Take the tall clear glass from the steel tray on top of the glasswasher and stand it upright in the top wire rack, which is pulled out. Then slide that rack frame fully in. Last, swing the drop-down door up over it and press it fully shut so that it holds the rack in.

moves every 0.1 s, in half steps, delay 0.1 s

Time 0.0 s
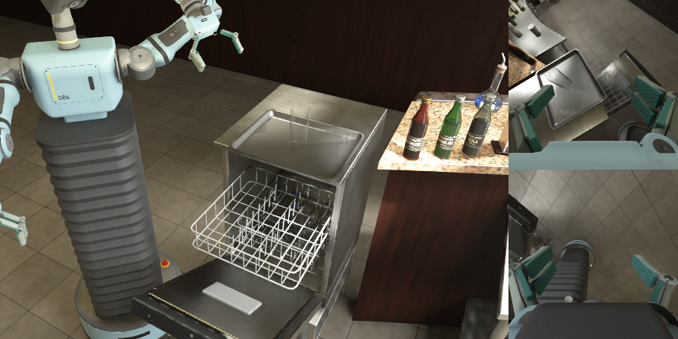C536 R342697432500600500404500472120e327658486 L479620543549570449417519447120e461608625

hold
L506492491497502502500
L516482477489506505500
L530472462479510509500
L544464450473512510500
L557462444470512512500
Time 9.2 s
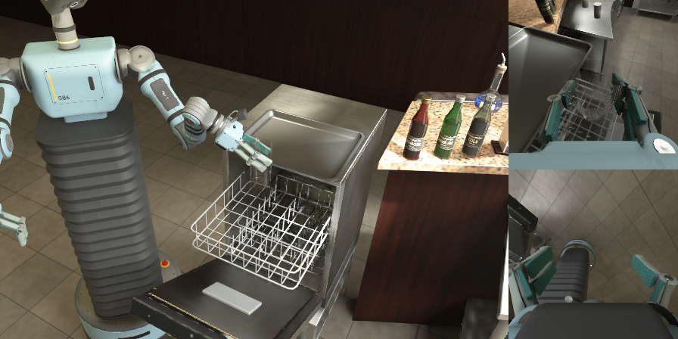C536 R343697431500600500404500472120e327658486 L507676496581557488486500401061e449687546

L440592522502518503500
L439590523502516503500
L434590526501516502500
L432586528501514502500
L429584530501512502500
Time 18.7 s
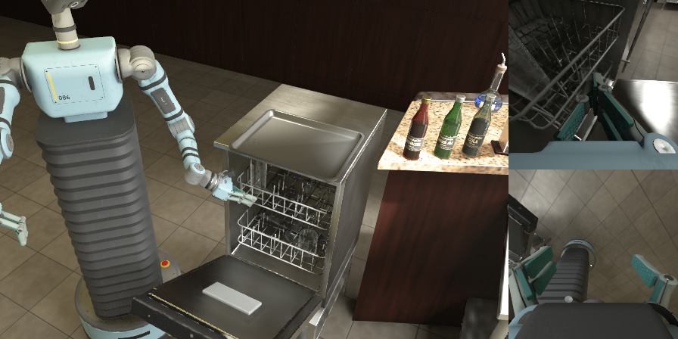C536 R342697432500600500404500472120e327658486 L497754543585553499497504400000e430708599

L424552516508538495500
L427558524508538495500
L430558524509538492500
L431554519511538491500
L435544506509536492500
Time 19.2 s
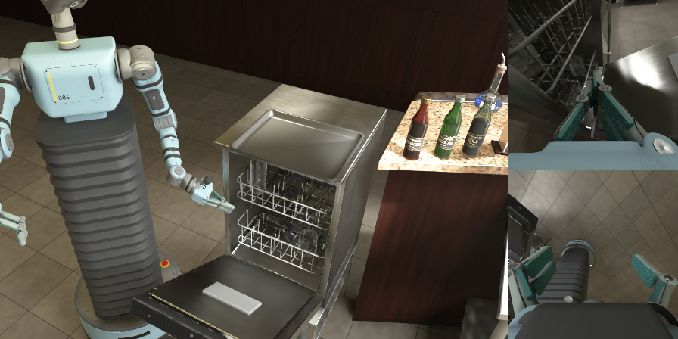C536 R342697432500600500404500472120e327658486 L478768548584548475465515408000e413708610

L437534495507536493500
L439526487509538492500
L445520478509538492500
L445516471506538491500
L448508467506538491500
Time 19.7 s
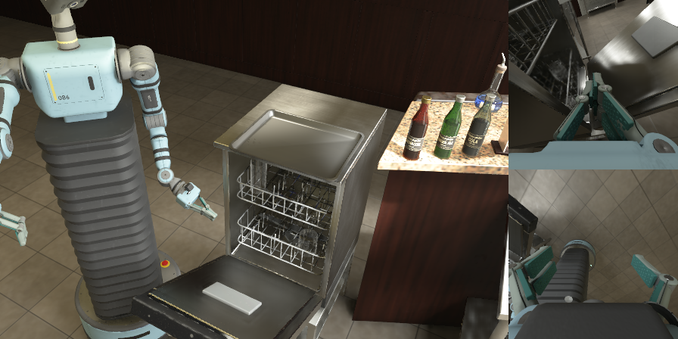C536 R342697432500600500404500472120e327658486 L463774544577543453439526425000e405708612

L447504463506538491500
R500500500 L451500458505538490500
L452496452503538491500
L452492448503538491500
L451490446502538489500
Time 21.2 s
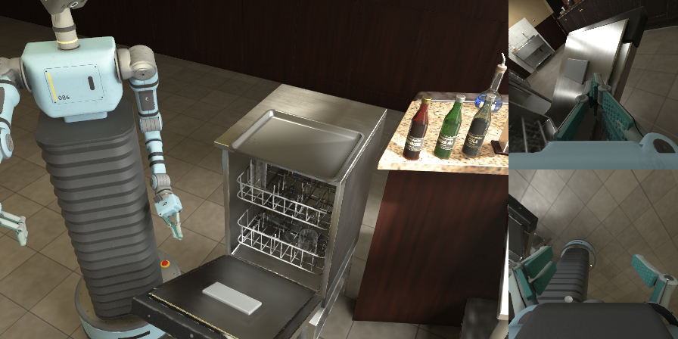C536 R342697432500600500404500472120e327658486 L437770516539534415414546479000e402709607

R500502500 L500502500
R500510500e500510500 L500510500e501510502
R500520500e500522500 L500520500e501522502
R500532500e500534500 L500532500e499534503
R500538500e500540500 L500538500e501540502
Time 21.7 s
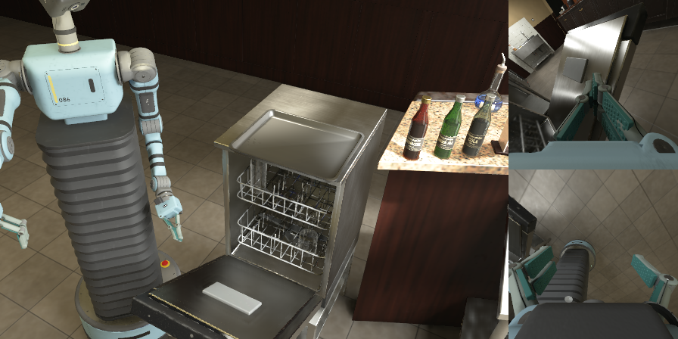C536 R342701432500600500404500472120e327662486 L437774516539534414414546479000e402713607

R500548500e500548500 L500550500e501546497
R500552500e500550500 L500552500e501546494
R500550500e500548500 L500548500e501546497
R500544500e500544500 L498544501e500544500
R500542500e500544500 L498544501e500542500
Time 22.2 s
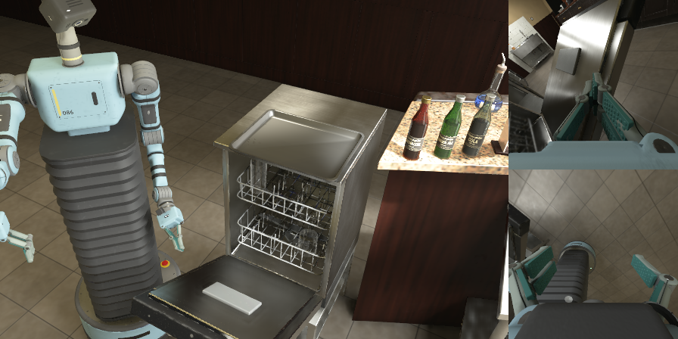C536 R342715431500600500404500472120e326675487 L437787516539534414414546479000e403725606

R500540500e500542500 L500542500e501542502
R500540500e500542500 L500542500e501542502
R500542500e500544500 L500542500e501542502
R500544500e500546500 L500544500e501542502
R499546503e500546500 L500546500e501544502
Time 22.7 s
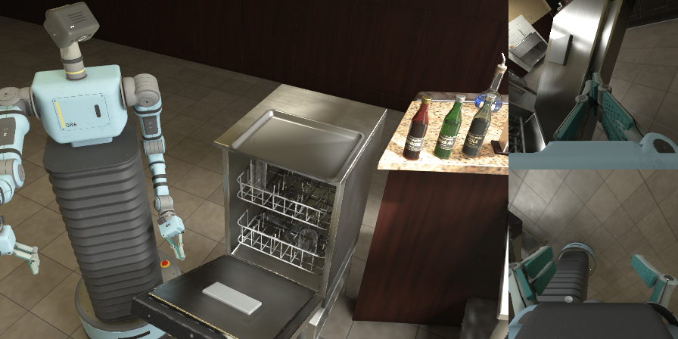C536 R342726431500600500404500472120e326687487 L437799516539534414414546479000e403737606

R500540500e500544500 L500540500e499542503
R500540500e500542500 L500540500e501542504
R500544500e500544500 L498544501e501544502
R500546500e500546500 L498546501e502544499
R500542500e500542500 L500542500e501542502
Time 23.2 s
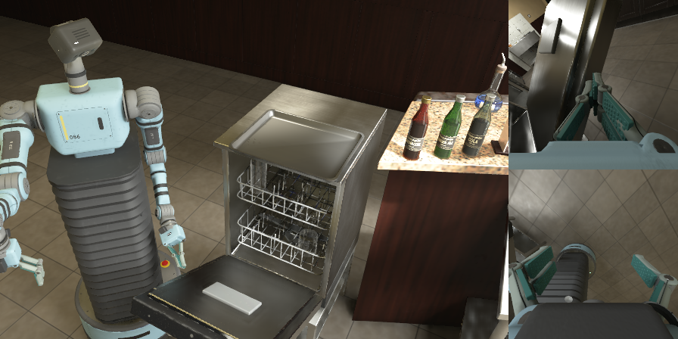C536 R342738432500600500404500472120e326698487 L437811516539534414414546479000e403749606

R500542500e500544500 L500542500e503542501
R500540500e500542500 L501542502e501542502
R500542500e500544500 L500542500e501542502
R500536500e500540500 L500536500e501540504
R500530500e502536499 L500530500e498538508
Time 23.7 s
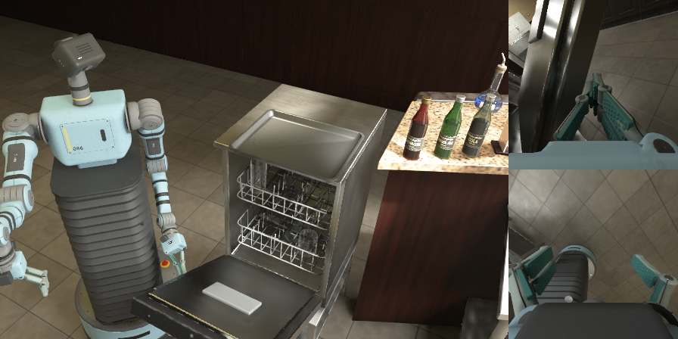C536 R342749431500600500404500472120e327710487 L437822516539534414414546479000e402760607

R500518500e500524500 L500520500e500526507
R499508503
hold
hold
hold
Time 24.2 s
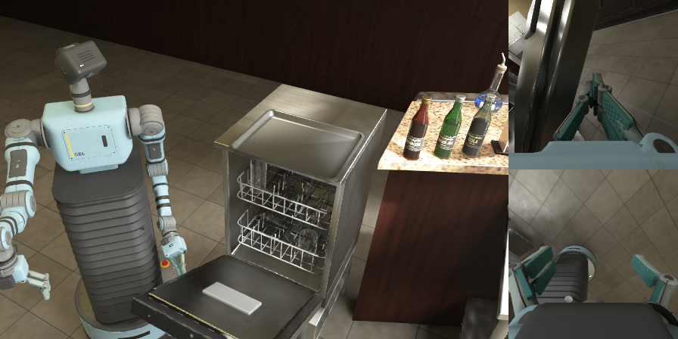C536 R342751432500600500404500472120e327713486 L437824516539534414414546479000e402763607

hold
L503520486504500502500
L508538471508498505500
L517554456510494505500
L524560449512494507500
L530552452510496505500
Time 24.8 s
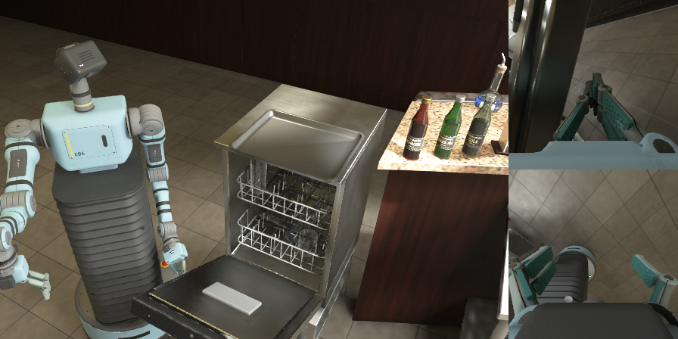C536 R342751432500600500404500472120e327713486 L440833509540539417413545479000e406767594

L536538460
R500500500 L536520474
L532504486
L519492497
L510484501501500502500
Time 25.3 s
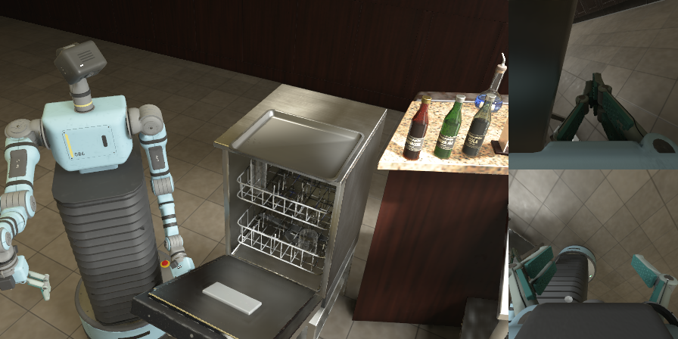C536 R342751432500600500404500472120e327713486 L448839501540542419413544480000e412767583

L507474503494500502500
L509460503487500502500
L519434507481496500500
L529412512477494501500
L533408514479492501500
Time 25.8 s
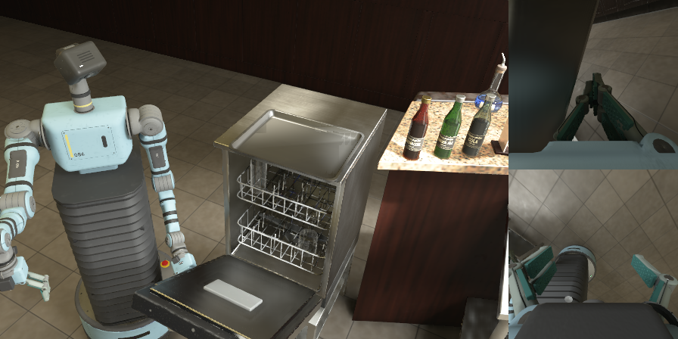C536 R342752431500600500404500472120e326713486 L449832503541537417412541475000e411767590

L534420511485490503500
L532432508488488503500
L533440507489486502500
L534444509492482503500
L538444514492480503500
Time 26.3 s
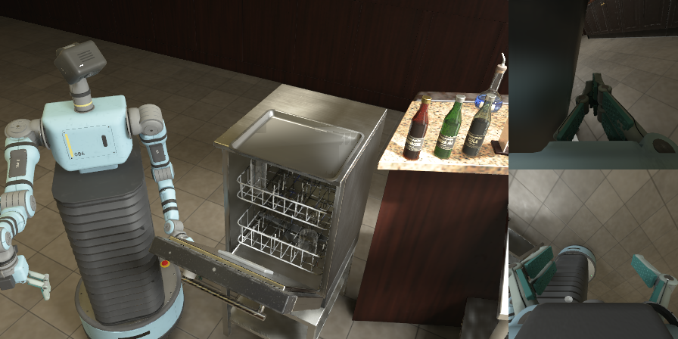C536 R342751431500600500404500472120e327713486 L455813509554524419417532454000e408765604

L542444520494476502500
L546446527495472503500
L547450532496470505500
L546454534496468505500
L547462539499468506500
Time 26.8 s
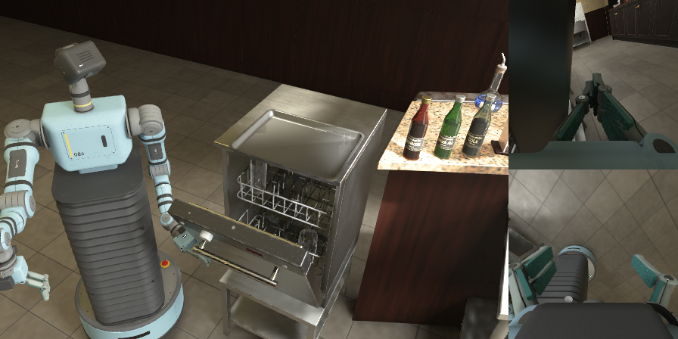C536 R342751431500600500404500472120e327713486 L462800517574519435433525430000e404764607

L546466542499468506500
L546466544499466506500
L544470543499466506500
L542474542499466506500
L539478541499466506500
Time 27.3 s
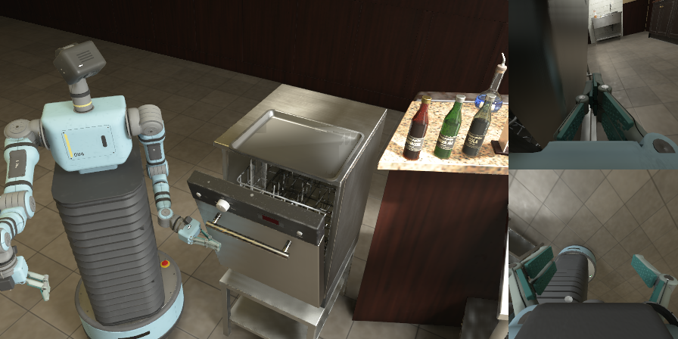C536 R342752431500600500404500472120e327713486 L472792527590519462458519411000e404764605

L536482536497468507500
L531486533498474504500
L525490527499480503500
L521492522498484501500
L518494517498486501500
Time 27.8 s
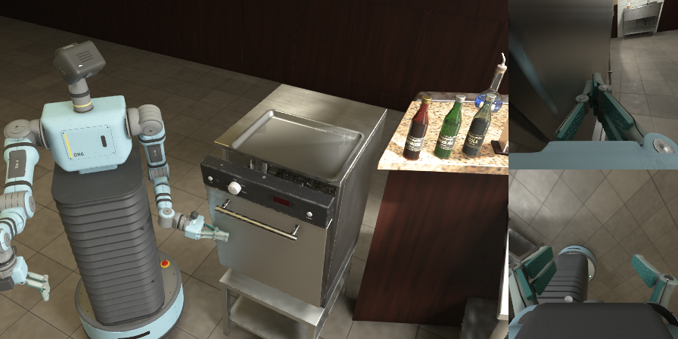C536 R342752431500600500404500472120e327713486 L477788534596521483480516403000e406765600

L517496515498488501500
L514496515498488501500
L514496515500488500500
L514496515499488498500
L516496513497488499500
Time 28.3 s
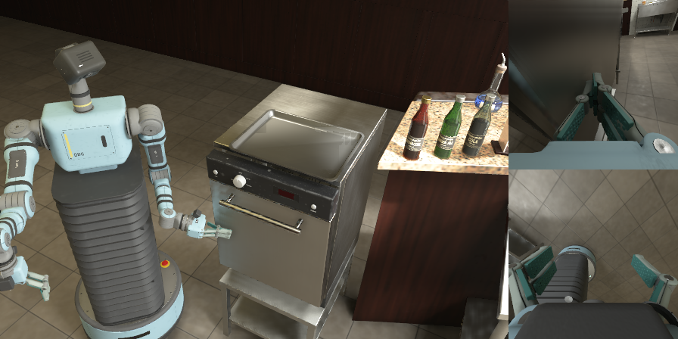C536 R342752431500600500404500472120e327713486 L479787536597523493489515402000e407766598

L516498513498490501500
L513498513500490500500
hold
R500500500
hold
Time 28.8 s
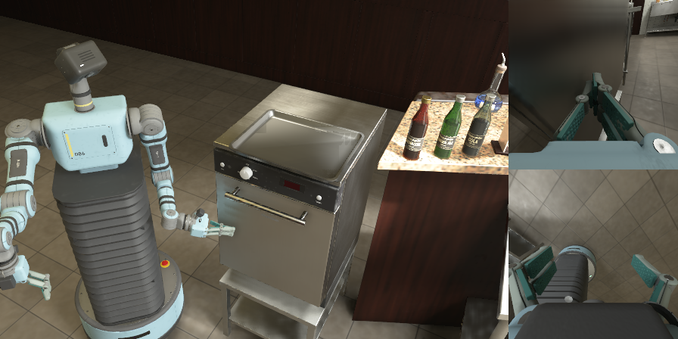C536 R343751432500600500404500472120e327713486 L482787539597523500497514401000e409766596

hold
L501500502
L503500505
L504500509
R500500500 L505500511
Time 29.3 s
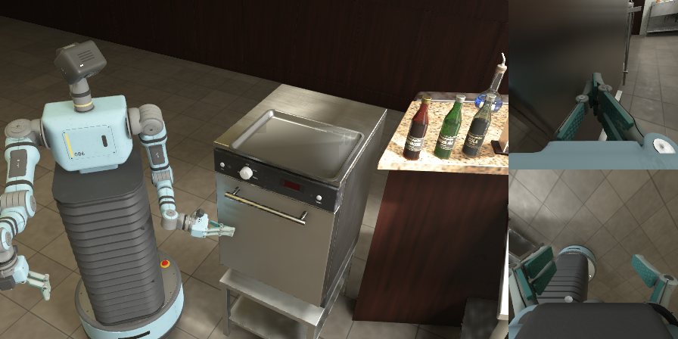C536 R343751432500600500404500472120e327713486 L482787539597522500497514401000e410766597

L507500510
L508500512
L509500513
L501500502
hold
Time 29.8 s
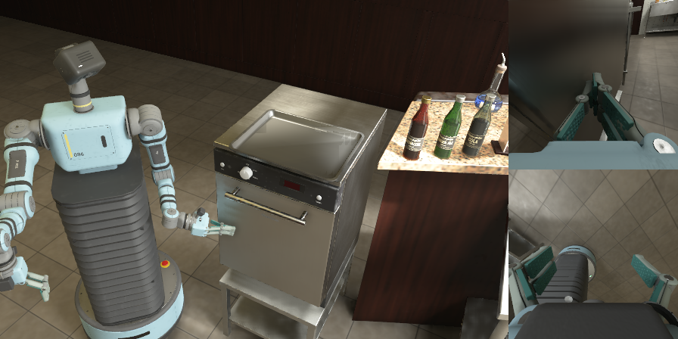C536 R342752431500600500404500472120e326713486 L482787540597523499496513401000e411766598

hold
hold
hold
L502498503500500500500
L497498495
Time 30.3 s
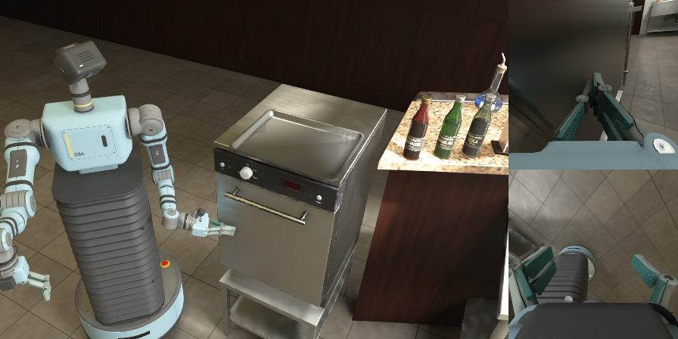C536 R343752431500600500404500472120e327713486 L482787540597523500497513401000e410766598

L489500479501500502500
L477500458500502507540
L467502438501506516540
L464502430501508523540
R500500500 L467502435501510528540
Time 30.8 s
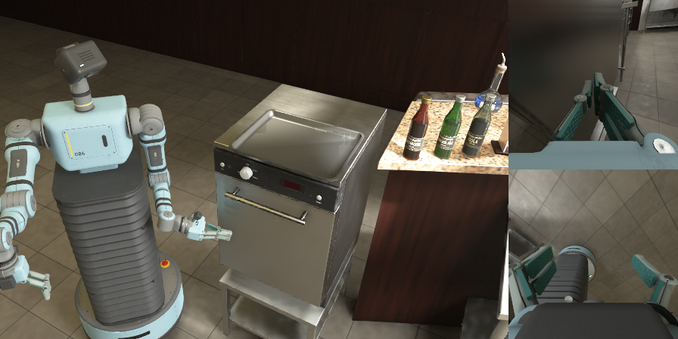C536 R343751432500600500404500472120e327713486 L477787530595531498493513401017e405767587

L471502445501512531540
L475504454502512529540
L480502463502512525540
L485500474500508519538
L493500485500504512500
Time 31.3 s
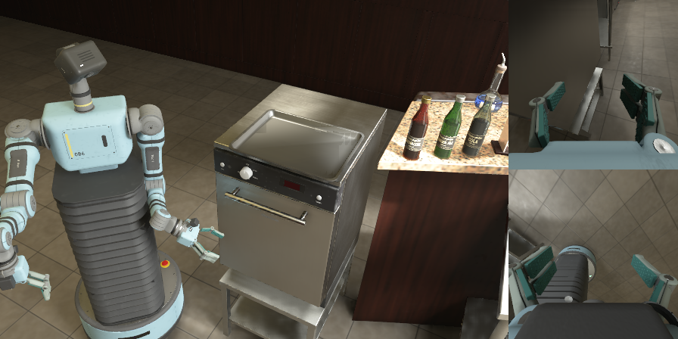C536 R343751432500600500404500472120e327713486 L471788517585552490481512402107e404767579

L497500492
hold
hold
hold
hold
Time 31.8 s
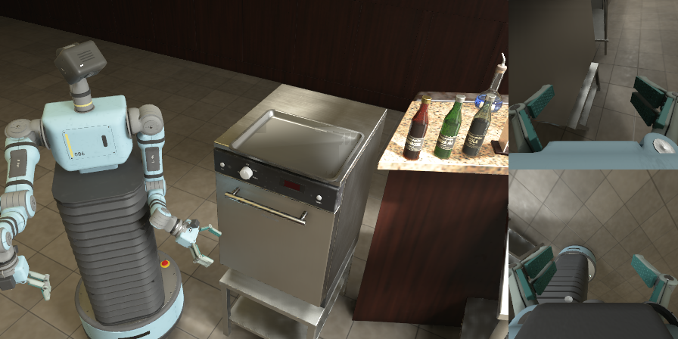C536 R343751432500600500404500472120e327713486 L470788516583555490480511403120e405767578

hold
hold
hold
hold
hold
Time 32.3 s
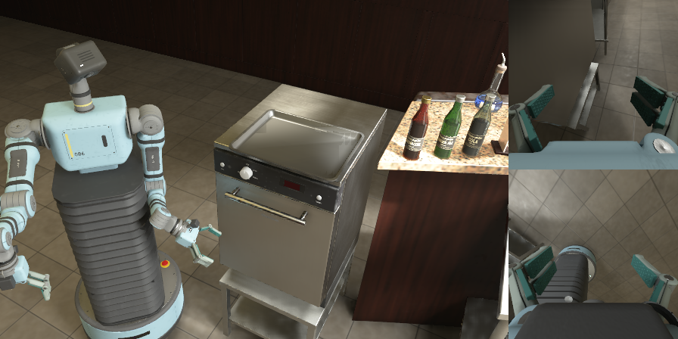C536 R343751432500600500404500472120e327713486 L470788516583555490480511403120e405767578

done
